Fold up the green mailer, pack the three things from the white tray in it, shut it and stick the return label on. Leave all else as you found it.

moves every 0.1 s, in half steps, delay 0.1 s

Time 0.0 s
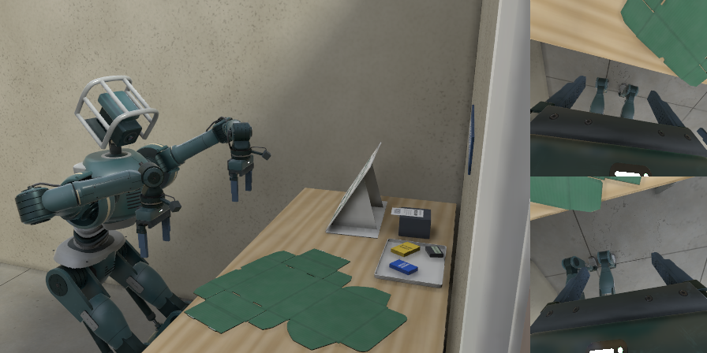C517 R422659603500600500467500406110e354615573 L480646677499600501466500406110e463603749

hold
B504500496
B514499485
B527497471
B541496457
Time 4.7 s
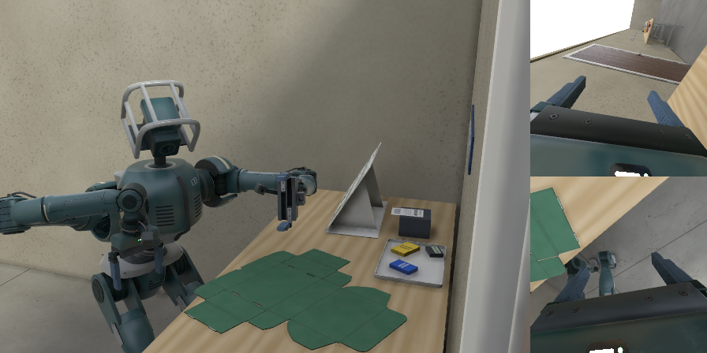C517 R421659554501600500430501428110e346615556 L512612553485484402490598486110e533634679

L625602516541452607500
L617606532540448595500
L612606548538444584500
L608600563539442573500
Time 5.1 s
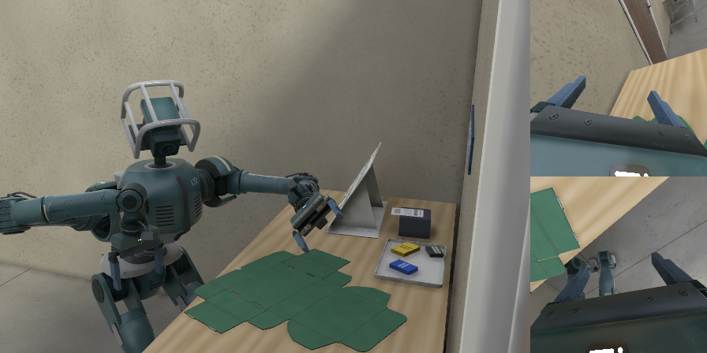C517 R421659554501600500430501428110e346615556 L538633558522517404427568496110e534640683

L600592575538444561500
L591584588537444553500
L580574599537446548500
L566566605538450546500
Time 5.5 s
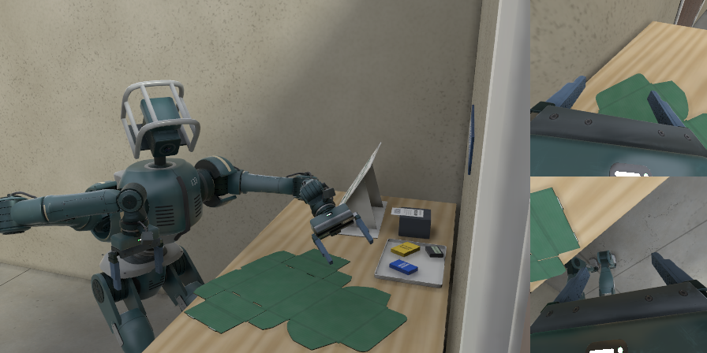C517 R421659554501600500430500428110e346615556 L558652574541555427410535475110e535641686

L552560608537454544500
L536554607536458541500e501504516
L522546605533462539500
L510538602532466537500
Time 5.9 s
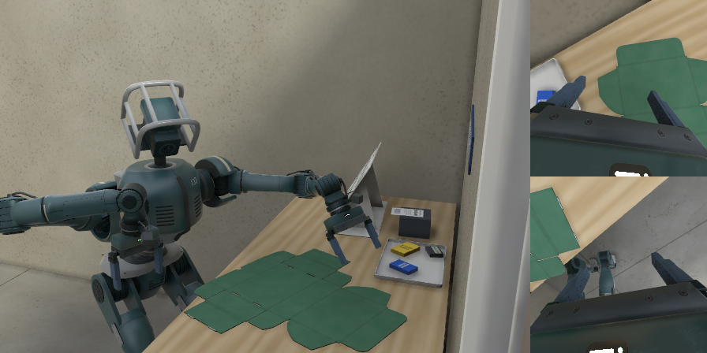C517 R421659554500600500430501428110e346616556 L568664596538583459414516452110e536640690

L503528594531470534500
L497522587527474532500
L493516576524478529500
L490510568521482525500e499508506
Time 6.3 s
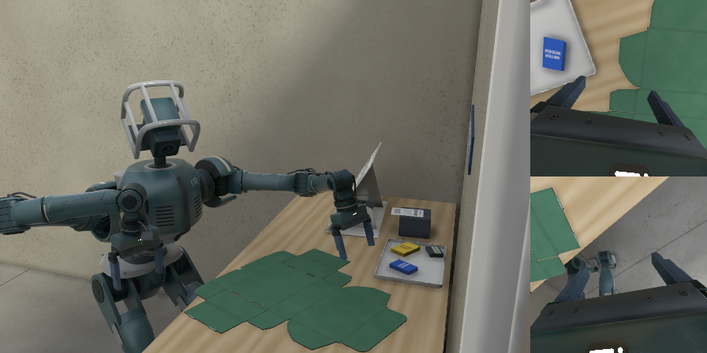C517 R421659554501600500430501428110e347616556 L568669616522596483423507437110e536640693

L488506559519484522500e501508503
L488506550517486521500e500500509
L490502541514490517500e500494509
L492500532510494511500e501500503
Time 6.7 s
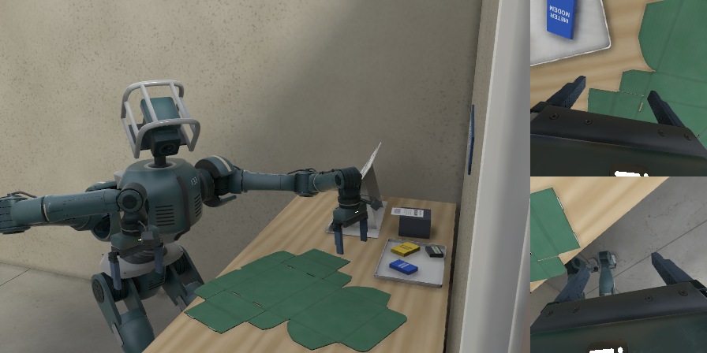C517 R421659554501600500430500428110e346615556 L566671628508600498429504430110e537640695

L493498519507496508500
L497500512
L498500504501498503500
hold
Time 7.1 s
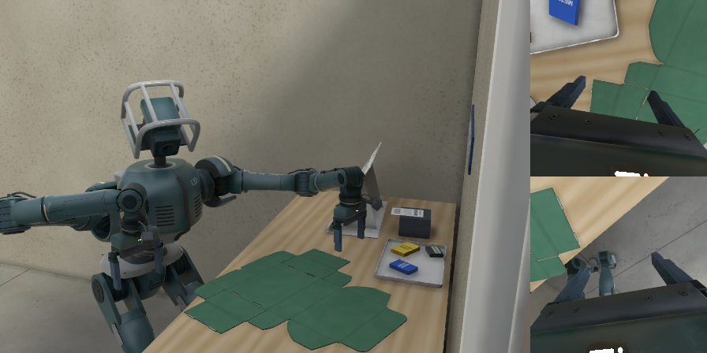C517 R421659554501600500430500428110e347615556 L565670631503600502431504428110e537640696

hold
hold
R502500501
R509500504503502497500
R518502508507504494500
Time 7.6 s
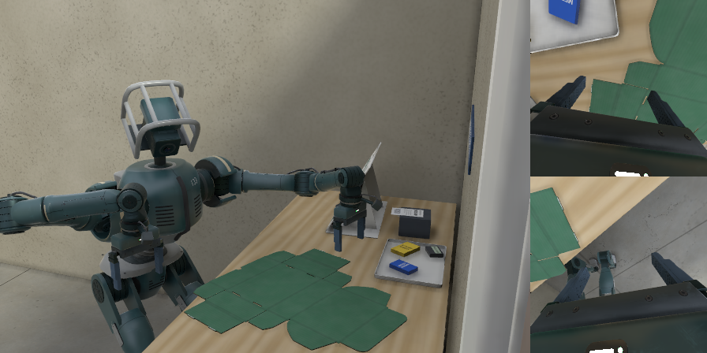C517 R421659555501600500430501428110e347615556 L565670631502600502431503428110e537640696

R528502515508508493500
R539502520511510490500
R547500526517514488500
R556500530520516485500
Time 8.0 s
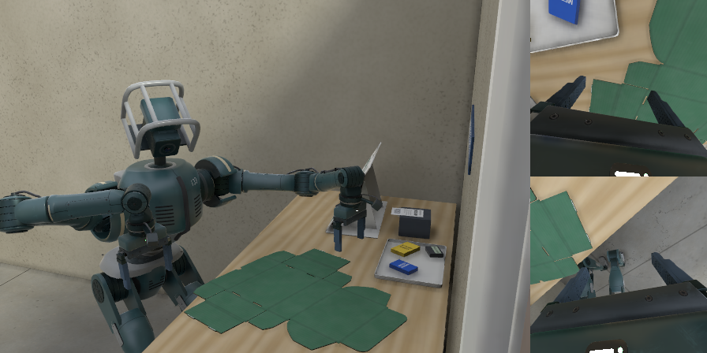C517 R428659558507599508426510433110e349614555 L565670631502600502431503428110e537640696

R567498535524520482500
R577496542529524480500
R586492547535528481500e537490491
R596486551540532481500e544488491
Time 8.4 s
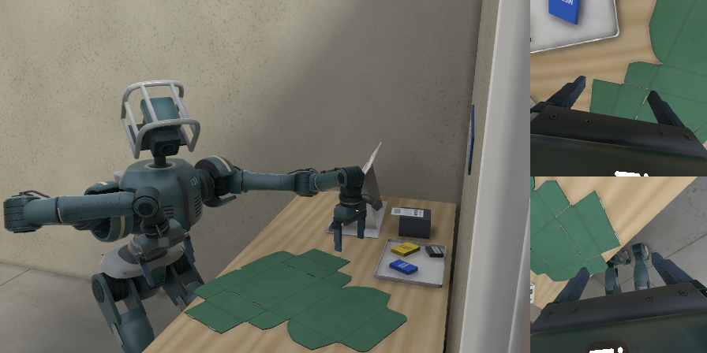C517 R443659566521595524420531449110e355613553 L565670631502600502431503428110e537640696

R605480555543538483500e549492490
R611476556550542483500e554500488
R619470553556544484500e557504487
R624464551563548487500e560508488
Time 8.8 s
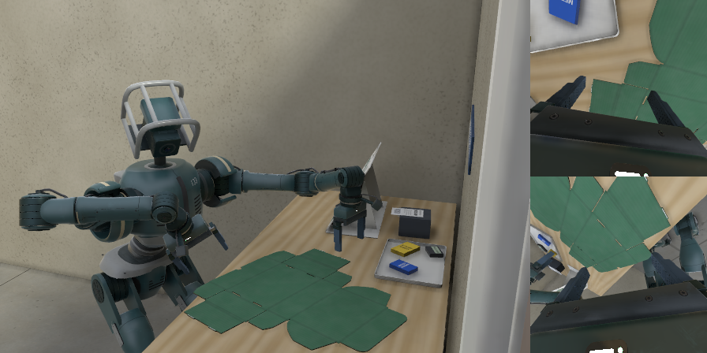C517 R465654577541580544415551486110e365612550 L565670631502600502431503428110e537640696

R629460544569552490500e567514489
R633458537573556494500e566518491
R636458525580560498500e572526491
R635462512587562503500e573530494
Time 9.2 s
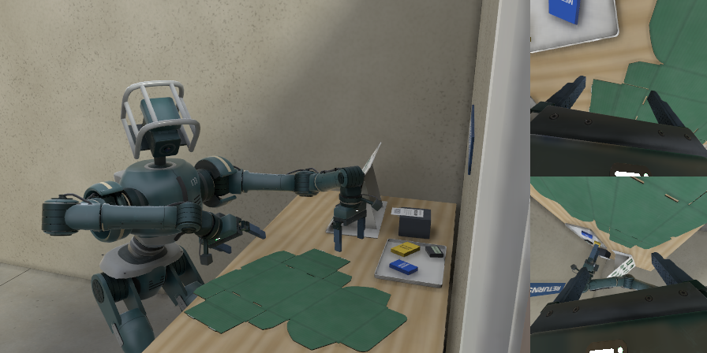C517 R492646586564551557424547544110e379614548 L565670631502600502431503428110e537640696

R630466496593564508500
R624468485602568512500
R609468473615568518500
R588466466624566522500
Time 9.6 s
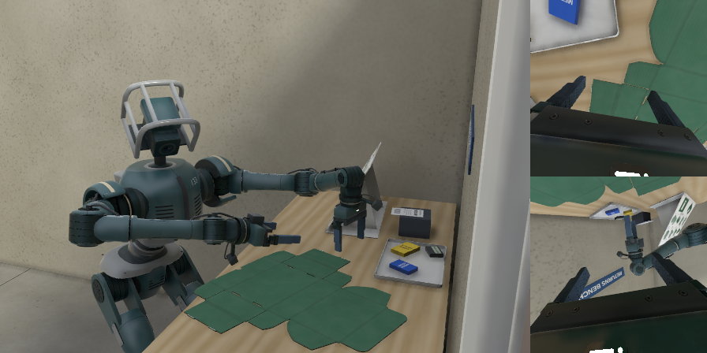C517 R518639585587519546455493589110e395620548 L565671631502600502431503428110e537640696

R567466460628560524500
R547472460628552524500
R532484460629548522500e524518505
R521496464626546523500
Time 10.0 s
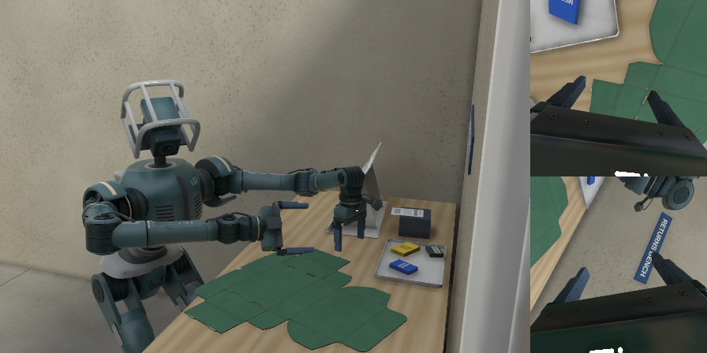C517 R531633577598507517496416553110e404626549 L565670631502600502431503428110e537640696

R513510471624544522500
R508524477622544523500e520520505
R500538485617544523500e519512507
R492546494614546526500e519510507
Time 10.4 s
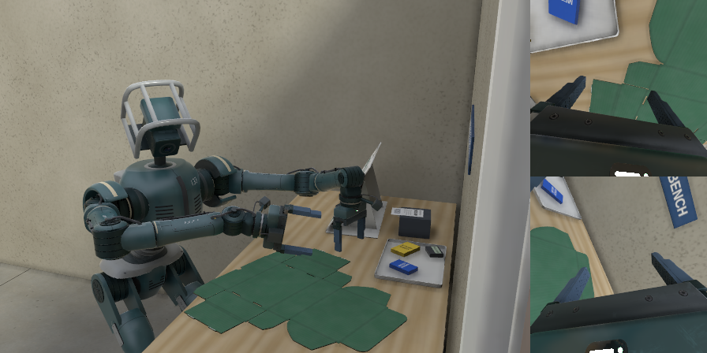C517 R534636571598519496516408465110e408629550 L565671631502600502431503428110e537640696

R484556501610548529500e519512507
R476562500606554533500e523514508
R467570489597560538500e518510508
R458570476580562541500e516506508
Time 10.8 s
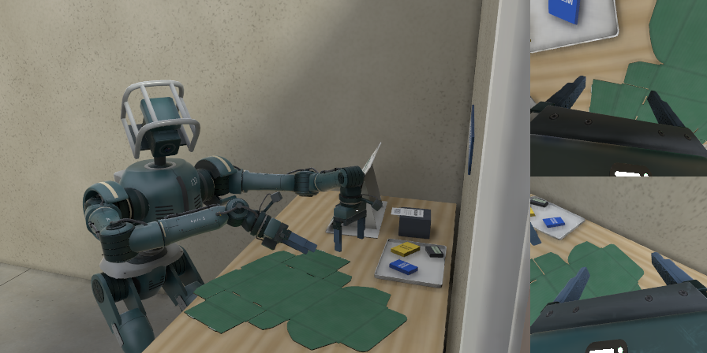C517 R530648571587548487505464407110e412632551 L565671631502600502431503428110e537640696

R450562459559560543500e513504506
R444554450543554544500e513502506
R440550448530546545500e515502507
R437542451524542544500e515504507
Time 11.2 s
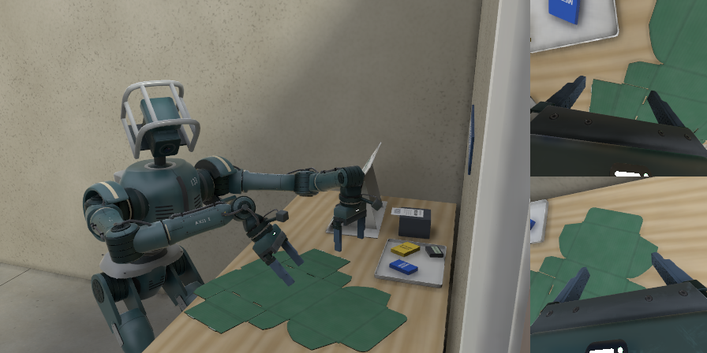C517 R519661562560578482470501405110e415633553 L565670631502600502431503428110e537640696

R435532459521536541500
R437526469519532540500
R440518477518528537500
R445512486518524533500
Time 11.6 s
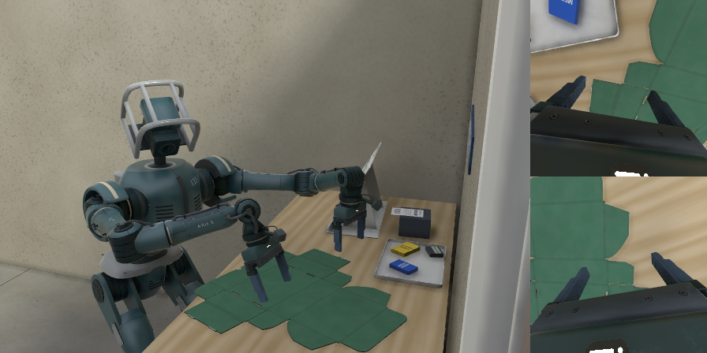C517 R506668555530594484446502416110e417633554 L565670631502600502431503428110e537640696

R450508490515520529500
R454504494514516526500e509502504
R461502498511514523500e505506504
R468502498509512518500e505504503
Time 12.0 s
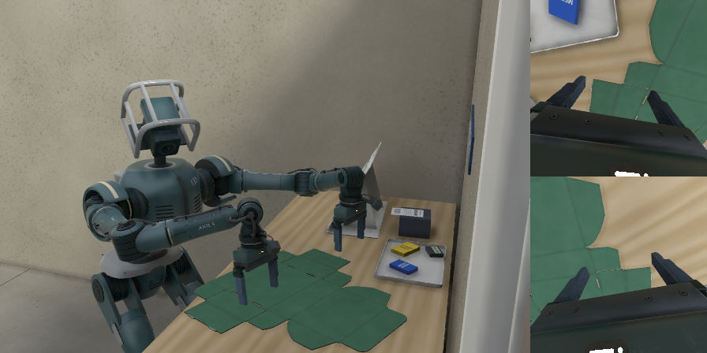C517 R496669553508599492435499424110e418633554 L565670631502600502431503428110e537640696

R476500500507508514500
R482498501507506510500
R488500501504504506500
hold
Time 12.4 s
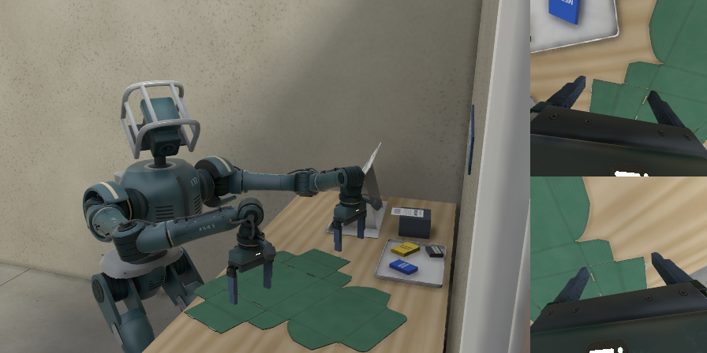C517 R491669553499600497431497428110e419633555 L565670631502600502431503428110e537640696

R498500499
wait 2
R499510497500500500460 L504508502500500500460
R495518496500500500460 L506518505500500500460e502496510
R494528493500500500460 L508526506500500500460e501498512
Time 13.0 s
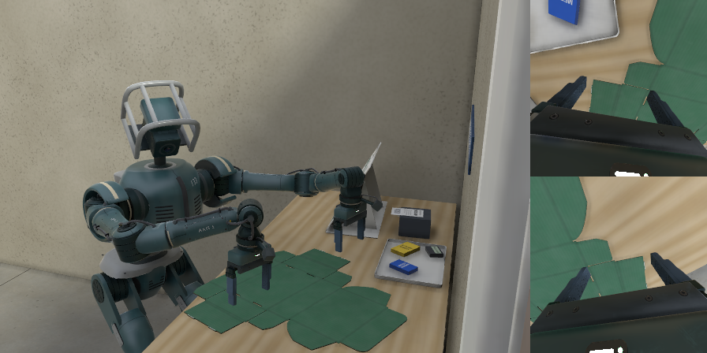C517 R490670553498600497431497428103e419633555 L565672632502600502431503428103e537641696

R494530495500500500460 L506528505500500500460e501500512
R497532497500500500460 L504532502500502500460e500506509
R498532499500500500460 L502532501500500500460e500516504
R500532500500500500460 L500532500500500500460e499516506
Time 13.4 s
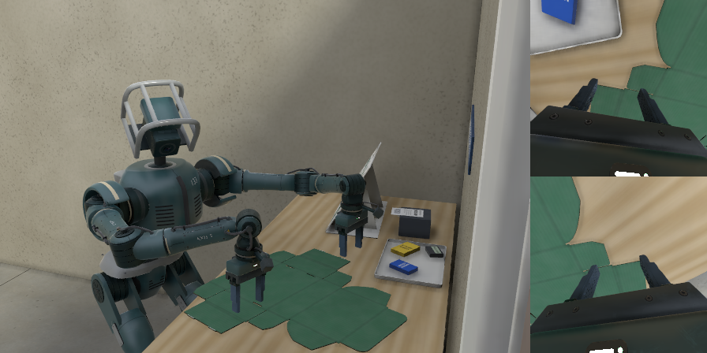C517 R489677552498600497431497428067e417636554 L566678632502600503430503428067e537641698

R500532500500500500460 L500532500500500500460
R500532500500500500460 L500532500500500500460
R500532500500500500460 L502532501500500500460
R500532500500500500464 L502530501500500500464
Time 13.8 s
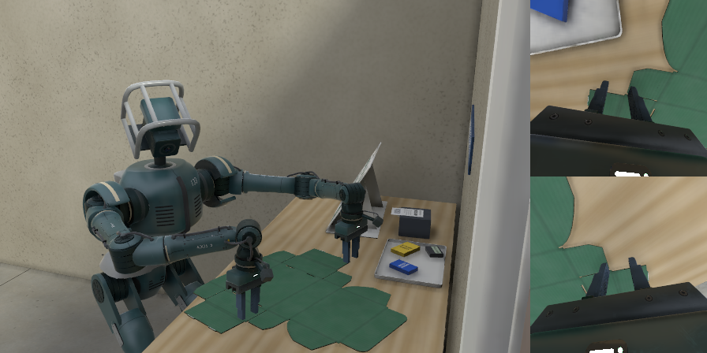C517 R489683552498600497431496428031e416640553 L567685632502600503431503428031e537644699

R500532500 L500530500
R500528500 L500528500
R500524500 L500524500
R500520500 L500520500
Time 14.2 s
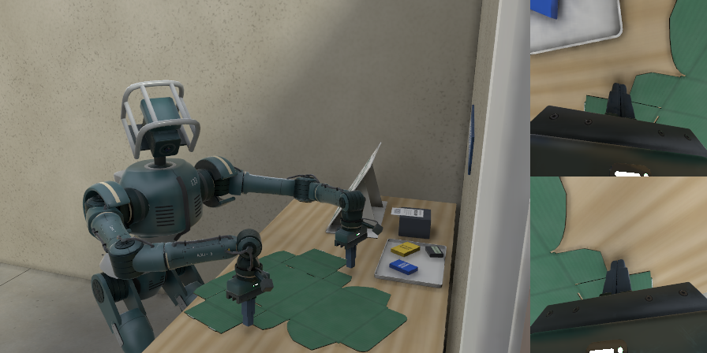C517 R489690552498600497431496428000e416643553 L567691632502600503431503428000e537647700

R500516500 L500516500
R500514500 L500514500
R500512500 L500512500
R500512500 L500512500
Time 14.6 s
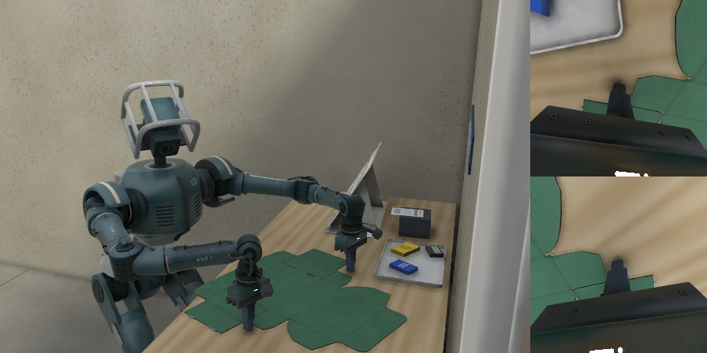C517 R489693552498600497431496428000e416645553 L567694632502600503431503428000e537648700

R500512500 L500512500
hold
hold
hold
R509508509 L491508491
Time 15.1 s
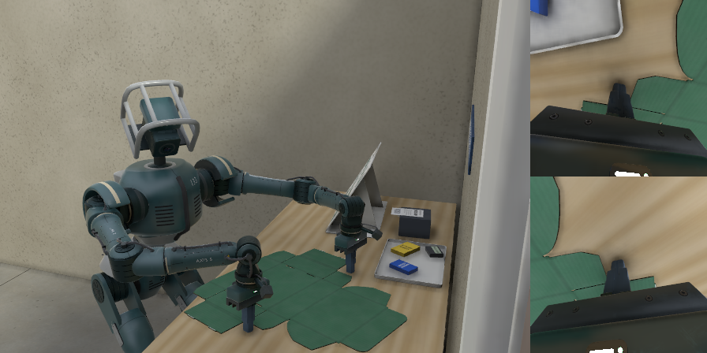C517 R489694552498600497431497428000e415646553 L567694632502600502431503428000e537649700

R518506519 L482506483
R522504523 L477504478
R518504519 L483502484
R512504512 L490492489
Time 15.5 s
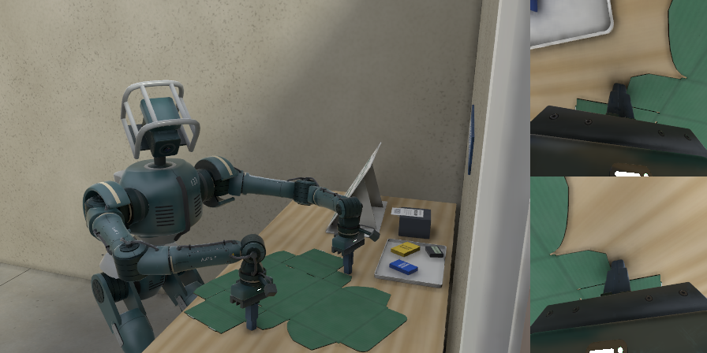C517 R492694554497600497431496428000e418646554 L564694630502600503431504428000e536649699

L494478493
L492464490493500506500
L485456484486500511500
L477454474480502519500
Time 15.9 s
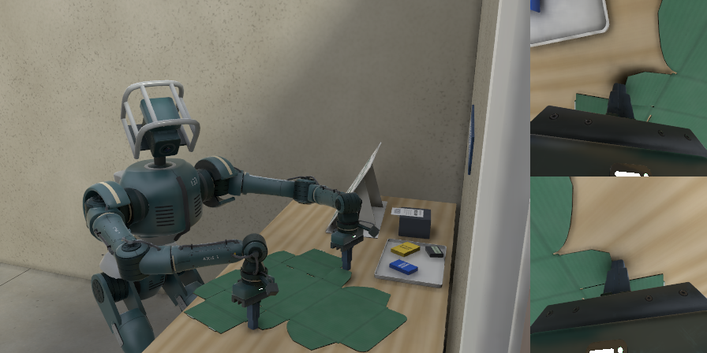C517 R492694555497600497430495428000e419646555 L563690629500600501431501427000e536648698

L465456462477502522500
L450470446480502519500
L438486434485502513500e498500471
L438502434e496502465
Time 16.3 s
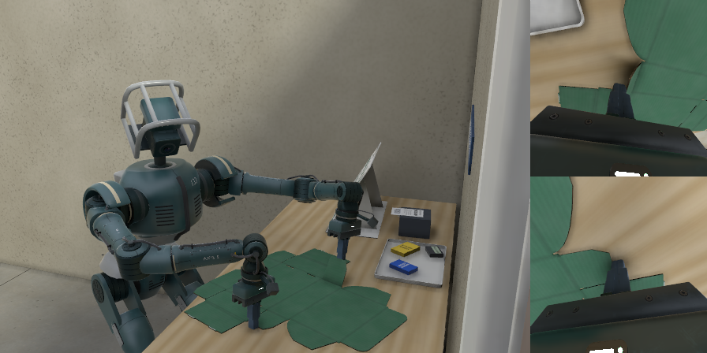C517 R492694555497600497431496428000e419646555 L555682621488598488432482429000e537647697

L444510441e495502463
L453528450503500499500e492512459
L462538458e492518465
L472542470503500499500e493516477
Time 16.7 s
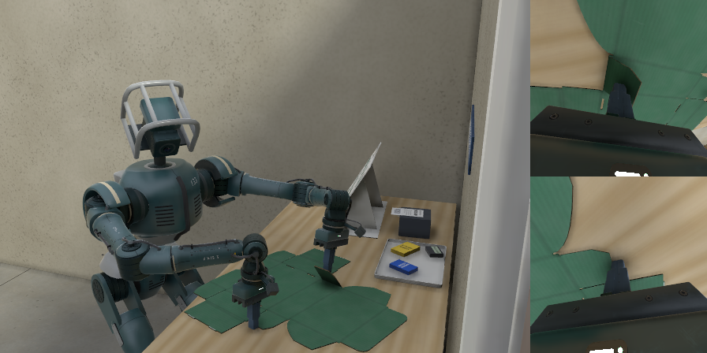C517 R492694555497600497431496428000e419646555 L544685610487598487432482429000e535648689

L482540481501500498500e495516487
L492538490
L494534493
R505504504 L497522497
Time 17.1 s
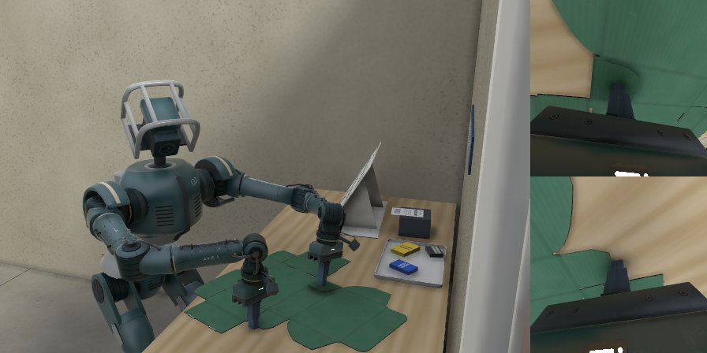C517 R492694555497600497431496428000e419646555 L541692606488598487432483429000e534651686

R506502505 L499520497
R507492508
R507480508503500499500
R510464511508498493500
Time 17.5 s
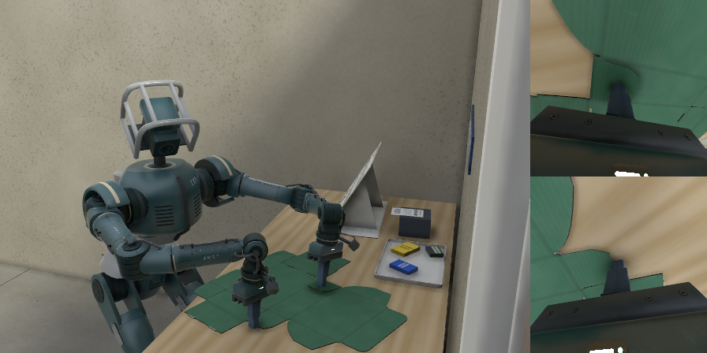C517 R492693555497600496430495428000e419646555 L541692606488599487432483429000e534652686

R517458516515498487500
R527454528522498481500
R539458540523500478500
R554470556520500481500e516494509
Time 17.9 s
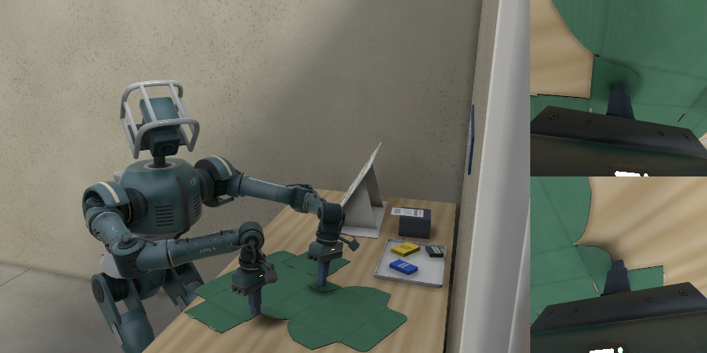C517 R495683558506600506431509428000e418644554 L541692606489599487432483429000e534652686

R566488568515498487500
R565502563
R558512555
R550528549500500500500
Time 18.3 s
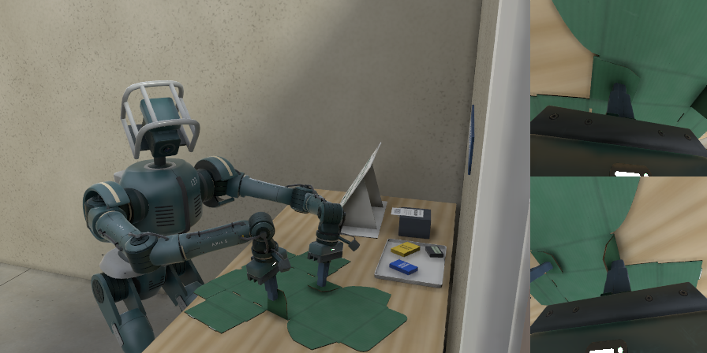C517 R507680570514598514432520429000e425643559 L541692606488598487432483429000e534652686

R541540541497500501500 L501516498
R529542527497500503500 L504494502503500499500
R519542516 L507466508503500497500
R511538510 L517438516505500494500
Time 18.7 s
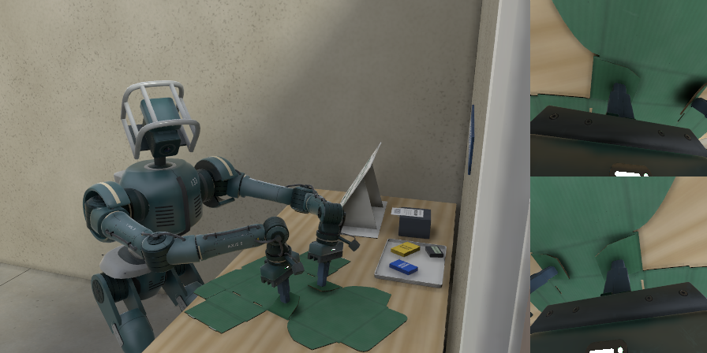C517 R514688578512598513432517429000e433645566 L541691606489599489431484429000e534651685

R506534507 L524422529506500492500
R503520503 L528422544508500493500
L527430552510500493500e508452530
L518456537e506462520
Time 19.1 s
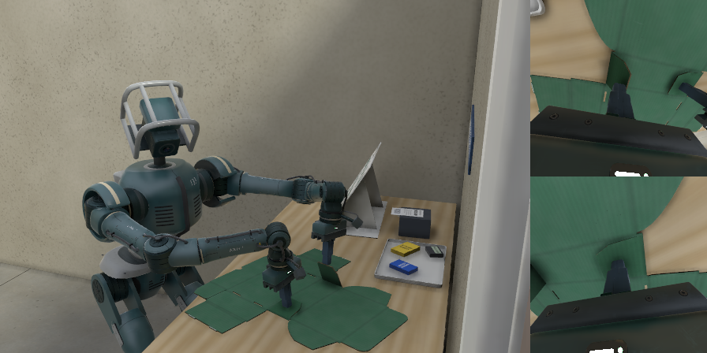C517 R515691579513598512432518429000e434647567 L546676613494600493431491428000e535644687

L507484514e502484510
hold
hold
hold
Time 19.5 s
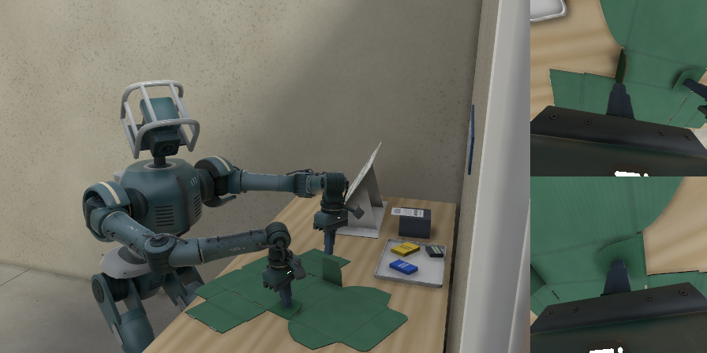C517 R515691579512598512432517429000e434647567 L547672617495600495431493428000e536639690

hold
R503520503
L503504499
hold
hold
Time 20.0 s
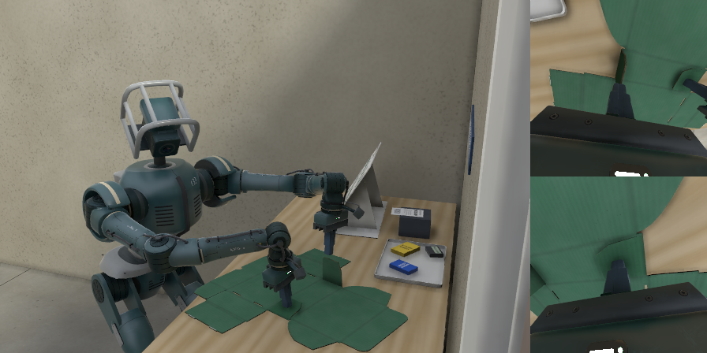C517 R515691579512598512432517429000e434647567 L547672617495600495431493428000e536639690

hold
L484504548502500496500e509490553
L464506596504500495500e511492600
L455508620504500495500e504498621
R501516503 L454510620505500498500
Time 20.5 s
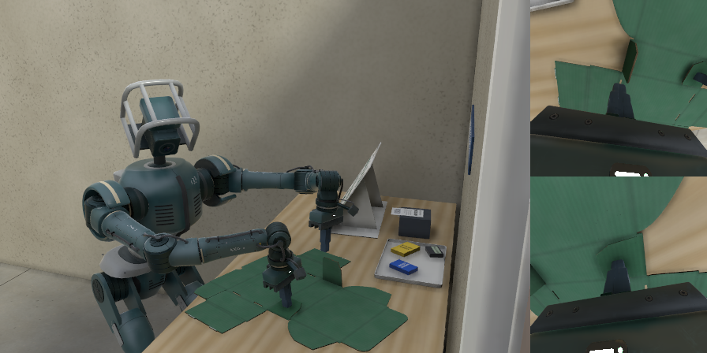C517 R515691579512598512432517429000e434647567 L544672626498600496431496428000e537638700

R497494497499500502500 L454508620505500498500
R491468491496500505500 L453508621505500498500
R481438480495500506500 L451508621506500496500
R471424473493500506500e490450484 L452514614506500496500
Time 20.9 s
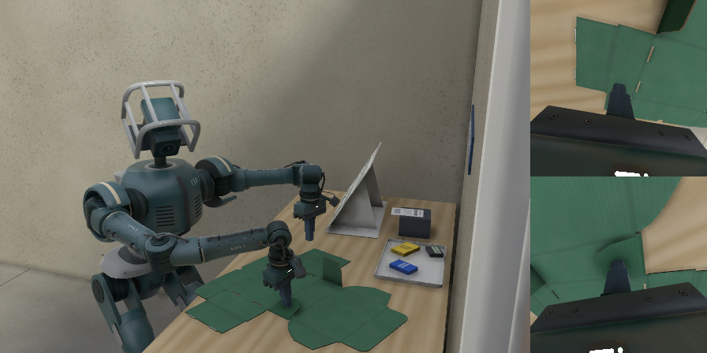C517 R515689578510599511432515429000e434645567 L534674651500600499431499428000e535640724

R457422469492500507500 L463540589505500498500
R441428475491500509500 L478564558
R417456499492500507500 L489580528
R393486526495500506500e420494443 L496578509
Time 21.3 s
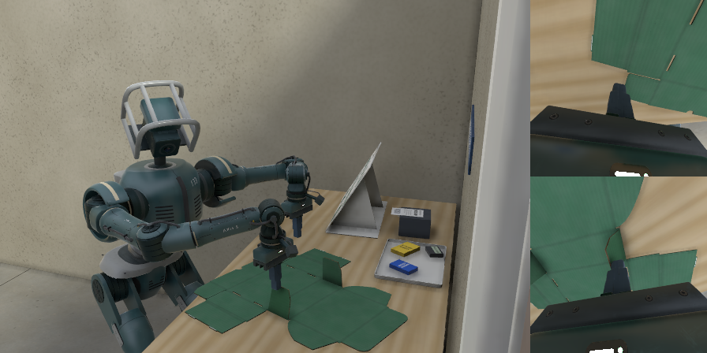C517 R506673573505600506431508428000e430636563 L527681670502600502431503428000e527640742

R380504540496500505500e413492445 L499564502
R377508542497502505500e412478453 L500544500
R376510544497502505500e414480462 L500522500501500498500
R375508546497500505500e421488470 L500510500e501500498
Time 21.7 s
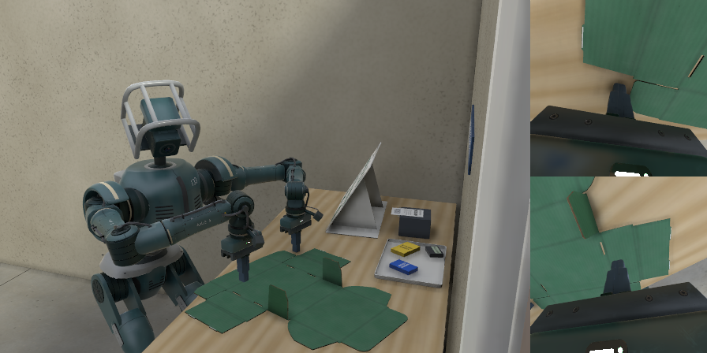C517 R483672579503600501431503428000e413634552 L526694671502600502431503428000e525642745

R378510545497500507500
R386514542497500507500
R412540534
R443564522
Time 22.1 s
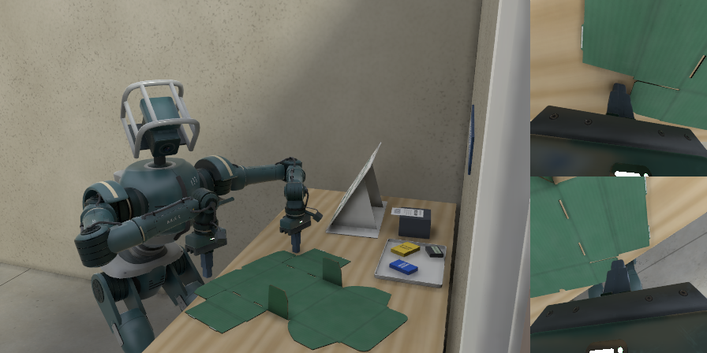C517 R457674588499600497431498428000e397633546 L526694671503600502431504428000e525642745

R473580512501500503500
R489580504
R499564502
R502546501
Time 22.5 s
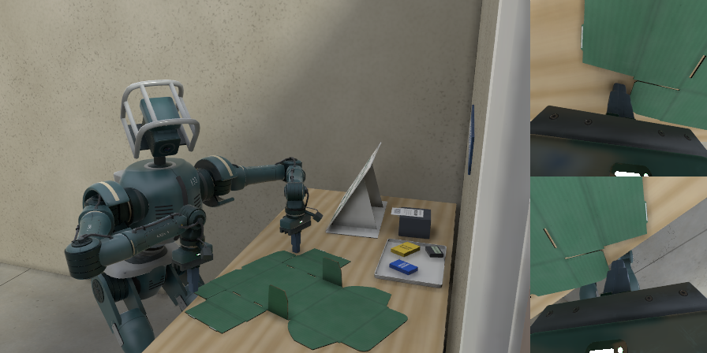C517 R449688591498600497430497428000e392640545 L526694671503600503431504428000e525642745

R503524499
hold
hold
hold
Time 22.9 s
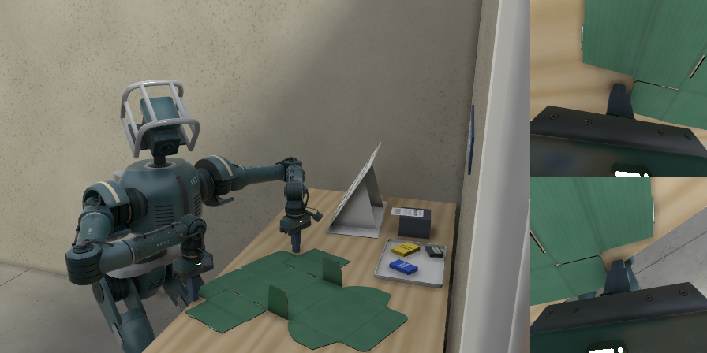C517 R449693591498600498431497428000e392643545 L526694671503600502431504428000e525642745

hold
R510506507 L492508494
R516506514 L485506489
R519506520 L481506484499500502500
R518506517 L483504485
L487494490
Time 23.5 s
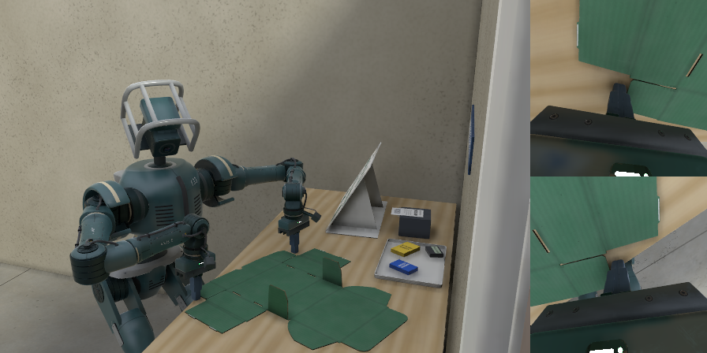C517 R451693592497600497431496428000e395643546 L524694670503600503431505428000e526643743

R507506508 L493480492
L493464492492500507500
L487456485485500513500
L478454477480500519500
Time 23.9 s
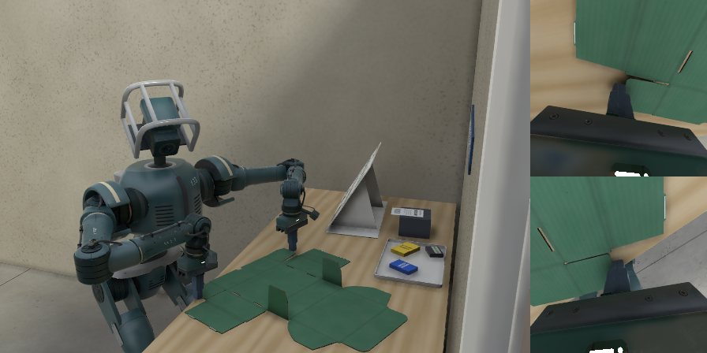C517 R452693593497600497431495428000e397643546 L523691668501600502431502428000e527642742

L467458463477502522500
L452470447478502519500
L438484434484502515500
R505506504503498499500 L440500435
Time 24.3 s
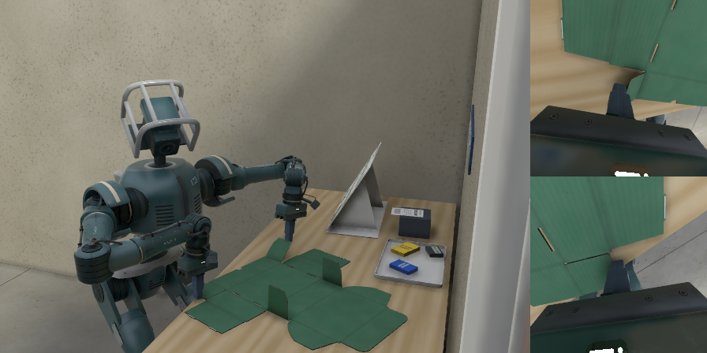C517 R452693593497600496431495428000e397643546 L517682662489599488432484429000e527641743

Re500496500 L445510442499500502500e532506431
L451526449501498498500
L460536457502500496500
L472542470503500499500
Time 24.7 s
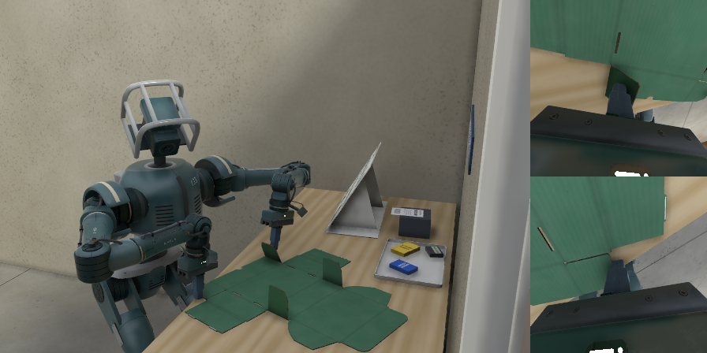C517 R452693593497600497431496428000e397643546 L505684650487598486432481429000e533643729

L484542482503500499500
L492538490
L496534494
R506506505 L497522497
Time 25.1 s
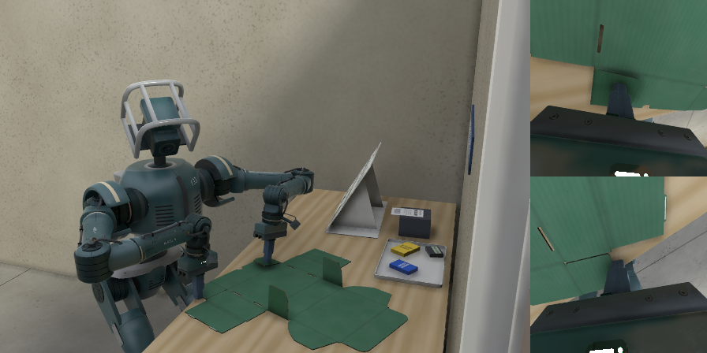C517 R452693593497600497431496428000e397642546 L501692645488599488432483429000e535646722

R507504508
R507492508
R509480509503500497500
R512464512508500493500
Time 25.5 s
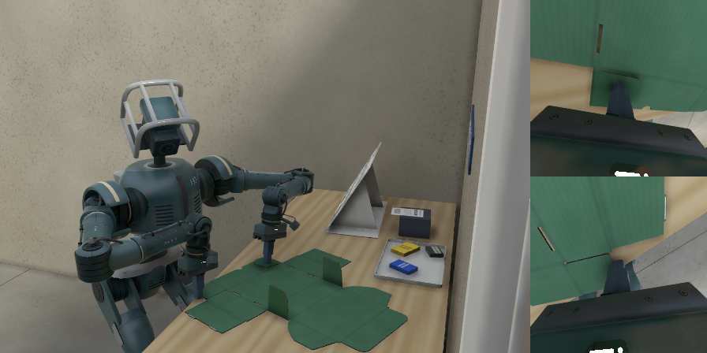C517 R452693594497600496431495428000e397642546 L501692645489599488432483429000e535647721

R518456517515500487500
R529454529521500479500
R539458540524500476500
R554470556523498480500
